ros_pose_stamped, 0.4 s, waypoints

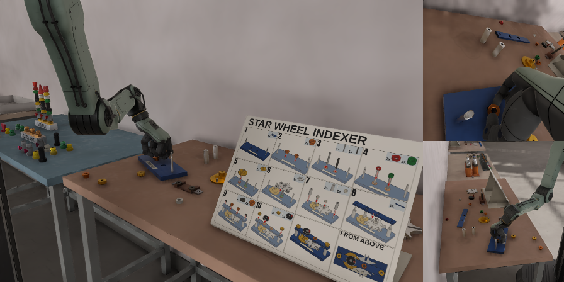R 426 364 24, -11 11 -99, 69 -70 -16, 8, tips 22 37 129, 24 73 129, 8 54 76, -13 52 67. Base. Camera 7 -821 442, 47 84 -27, 87 -49 -1
pose: {position: {x: 0.4260, y: 0.3638, z: 0.0236}, orientation: {x: -0.923, y: -0.377, z: 0.029, w: 0.073}}
gripper: {position: 0.0078}
thumb: {thumb_x: 0.0219, thumb_y: 0.0366, thumb_z: 0.1288}
index: {index_x: 0.0241, index_y: 0.0728, index_z: 0.1289}
middle: {middle_x: 0.0084, middle_y: 0.0541, middle_z: 0.0759}
ring: {ring_x: -0.0135, ring_y: 0.0519, ring_z: 0.0674}
base: {forward: 0.0000, left: 0.0000, turn_left: 0.000}

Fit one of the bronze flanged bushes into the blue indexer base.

pose: {position: {x: 0.4272, y: 0.3639, z: 0.0208}, orientation: {x: -0.919, y: -0.374, z: 0.045, w: 0.113}}
gripper: {position: 0.0000}
thumb: {thumb_x: 0.0234, thumb_y: 0.0465, thumb_z: 0.1236}
index: {index_x: 0.0251, index_y: 0.0656, index_z: 0.1282}
middle: {middle_x: 0.0084, middle_y: 0.0537, middle_z: 0.0762}
ring: {ring_x: -0.0134, ring_y: 0.0520, ring_z: 0.0674}
base: {forward: 0.0001, left: 0.0000, turn_left: 0.000}
